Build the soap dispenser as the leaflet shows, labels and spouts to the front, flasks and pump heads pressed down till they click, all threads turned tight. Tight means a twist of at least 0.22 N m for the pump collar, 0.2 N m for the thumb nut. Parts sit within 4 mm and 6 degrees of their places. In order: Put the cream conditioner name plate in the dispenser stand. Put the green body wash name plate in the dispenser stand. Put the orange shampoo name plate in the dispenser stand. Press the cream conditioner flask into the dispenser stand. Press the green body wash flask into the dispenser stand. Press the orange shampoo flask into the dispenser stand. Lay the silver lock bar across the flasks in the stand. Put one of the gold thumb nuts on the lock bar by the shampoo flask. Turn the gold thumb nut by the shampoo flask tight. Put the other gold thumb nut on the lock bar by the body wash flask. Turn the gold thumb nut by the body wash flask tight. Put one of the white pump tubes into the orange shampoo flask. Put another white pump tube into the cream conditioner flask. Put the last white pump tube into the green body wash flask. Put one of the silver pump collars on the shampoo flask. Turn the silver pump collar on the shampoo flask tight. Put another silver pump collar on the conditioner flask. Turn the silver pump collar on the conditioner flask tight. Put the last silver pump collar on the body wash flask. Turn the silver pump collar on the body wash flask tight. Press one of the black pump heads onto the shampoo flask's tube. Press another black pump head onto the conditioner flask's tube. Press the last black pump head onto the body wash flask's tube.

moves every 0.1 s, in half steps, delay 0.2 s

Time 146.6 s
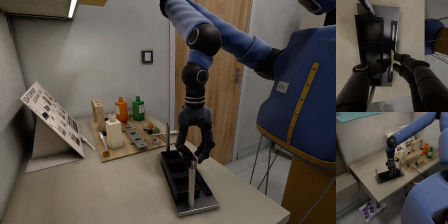C518 R522582383505600501597495525000t500489675i515510678m485510678e506449480

hold
hold
R504500498501500497500
R503502494502500490500
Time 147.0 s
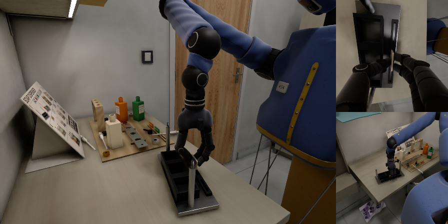C518 R522584383505600501597495525000t500489675i515510678m485510678e505450480

R502506490503498485500
R501508493502498487500
R503508496
R504508498
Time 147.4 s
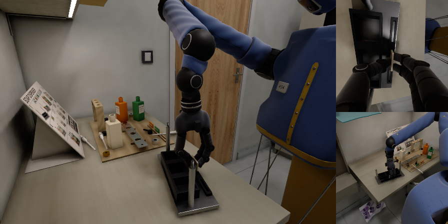C518 R522585381513599502596487525000t500489675i515510678m485510678e504453480

R504508498
R502510499
R501508497t500523488i500479489m500479489
R501506497
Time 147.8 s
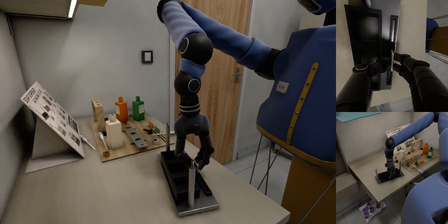C518 R522587381513599502596486525000t500489675i515510678m485510678e503455479

R502506499
R502498499
hold
hold
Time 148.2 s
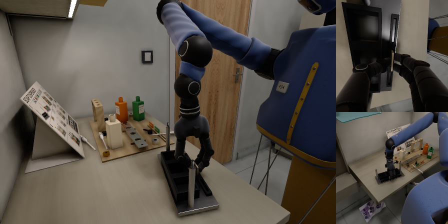C518 R522588381513599502596487525000t500489675i515510678m485509678e502456479

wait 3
Rt500522489i500480490m500480490
R502496499t500511495i500490496m500490496
Rt500499500i500500501m500500501
R502494499t500498500i500502500m500502500
R502492499t500497500i500503500m500503500
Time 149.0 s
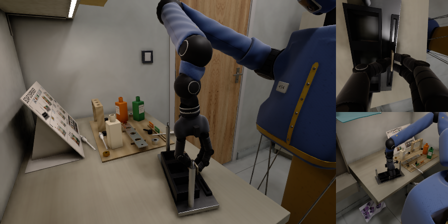C518 R522588381513599502596487525000t500488676i515510678m485510678e503455479

R502488499t500497500i500503499m500503499
R502484499t500491500i500510499m500510499
R502478499t500490501i500510500m500510500
R503472501
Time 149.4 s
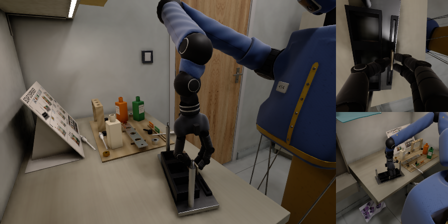C518 R522586382513599502596487525009t500484676i515515678m485515678e503454480

R505466509503500501500
R508460523
R509450552502498504500
R508444579503494505500e526452574
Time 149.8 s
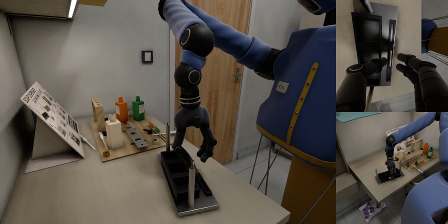C518 R522579384513599503596487525024t500476676i515522678m485522678e505450483

R503450598503492505500e529454589
R496464607503490505500e526468600
R482480611500488504500e524486609
R470492609500488504500e524496609
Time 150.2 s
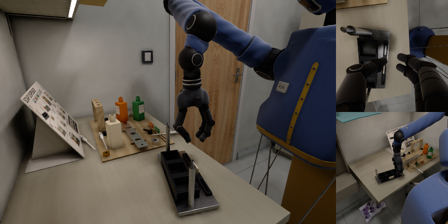C518 R522569404508600504595491530024t500476677i515523678m485522678e511440503

R457504607500488504500e521508607
R450510602500488504500e519516603
R443514596498490505500e521522598
R437516595498490505500e520528593
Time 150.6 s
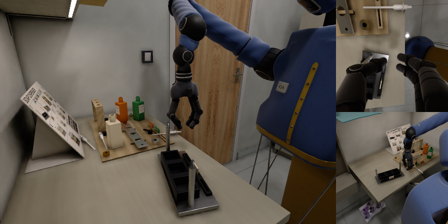C518 R513570428505600503592495539024t500476677i515523678m485522678e517441526

R433520590498490505500e520530584
R430522585499492503500e518530576
R425524581500492504500e516532568
R427528575500494504500e513534559
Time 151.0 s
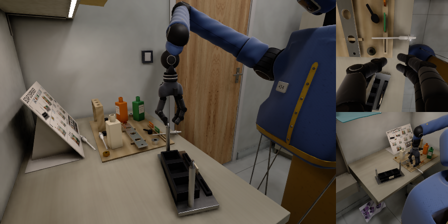C518 R499574448502600501589498546024t500476677i515523678m485522678e521447546

R448528555500496504500e508528541
R468524533
R487518514
R496514502
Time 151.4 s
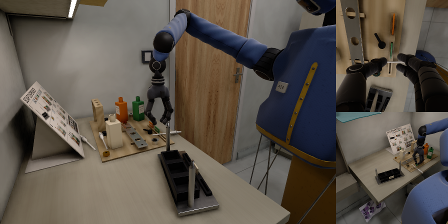C518 R487581461501600500587499549024t500476677i515523678m485522678e524453555

R501508497
hold
hold
hold
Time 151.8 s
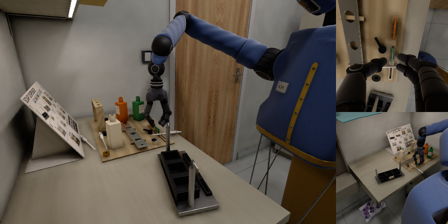C518 R486583461500600500587500549024t500476677i515523678m485522678e523454555

R502504499t500505500i500495500m500495500
R501514497500502500500
R501522497t500505500i500495500m500495500
R501524497t500505500i500495500m500495500
R502520499t500505500i500495500m500495500
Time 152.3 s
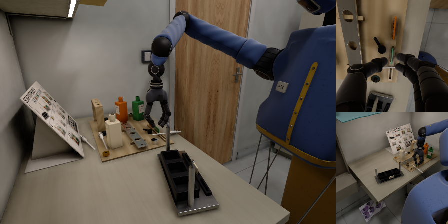C518 R486585461500600500588500548016t500480677i515519678m485519678e521456554

R504512498t500505500i500495500m500495500e491526509
R504504498t500505500i500495500m500495500
Rt500505500i500495500m500495500
Rt500505500i500495500m500495500
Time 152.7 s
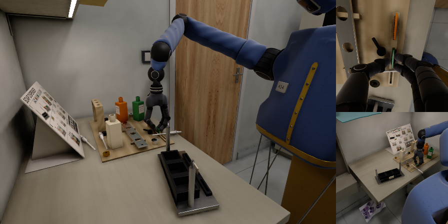C518 R486590461500600500588500548005t500486677i515513678m485513678e520460555

Rt500505498i500496498m500496498
Rt500514492i500489494m500489494
Rt500524486i500481490m500482490
R502498499t500525485i500479490m500480490
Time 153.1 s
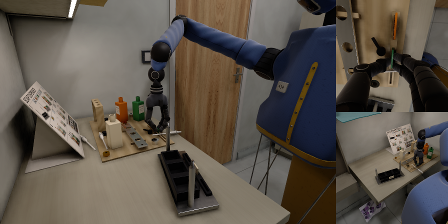C518 R486590461500600500588500548001t500488677i515511678m485511678e520460555

hold
Rt500524487
hold
R501494497
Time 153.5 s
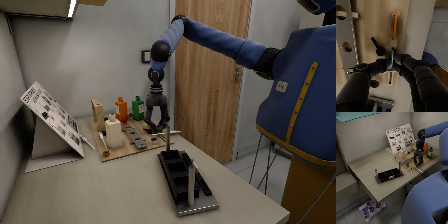C518 R486590461500600500588500548000t500490675i515511677m485510677e520460555

R502484499
R503472496
R509466486
R519462472500502500500
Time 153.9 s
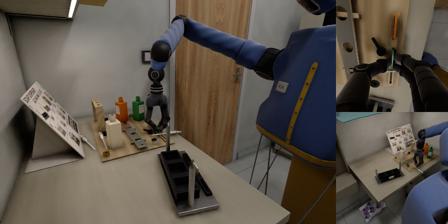C518 R486588461500600500588500548000t500490675i515511677m485510677e521459555

R537454446500504500500
R553448424502506499500e490464447
R564448411504506498500e486458431
R567452410504506498500e486460428
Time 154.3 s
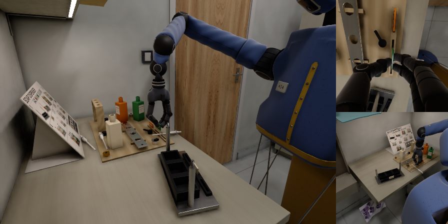C518 R491579453500600500589500546000t500490675i515510677m485510677e520452548

R570456410501508497500e487468430
R569460409501512497500e486472428
R565468406501514497500e483478418
R561478402500514496500e481484413
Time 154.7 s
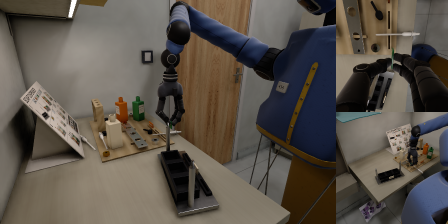C518 R505570434501600502591499541000t500490675i515510677m485510677e517443531

R549496401500514496500e475498411
R535514404499514498500e471514411
R519536413497512499500e467530418
R508550426497510499500e467540429
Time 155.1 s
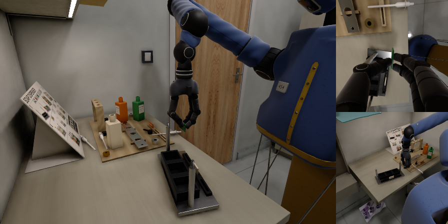C518 R517567413502600503595497531000t500490675i515510677m485510677e512441510

R504556448497506499500e471542450
R502552470
R501538488
R501526497
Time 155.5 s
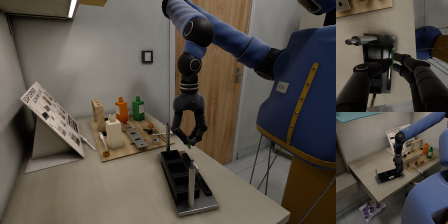C518 R518578399503600502597496525000t500490675i515510677m485510677e506449496

R502514499
hold
hold
hold
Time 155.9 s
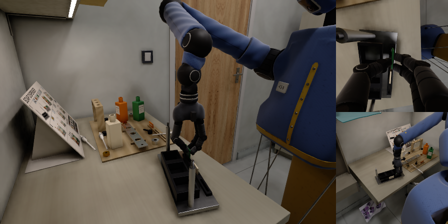C518 R518583398503600502597497525000t500490675i515510677m485510677e505452496

R501500497500502500500
R501504497499502498500
R499508498500502496500
R500510500
R502510499
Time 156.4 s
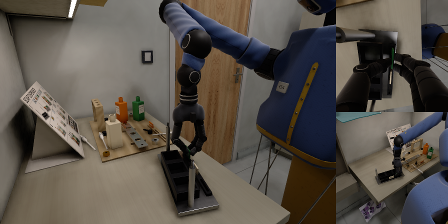C518 R518584398504600501597496524000t500490675i515510677m485510677e504453496

R504508498
R504508498
R502508499
R502496499
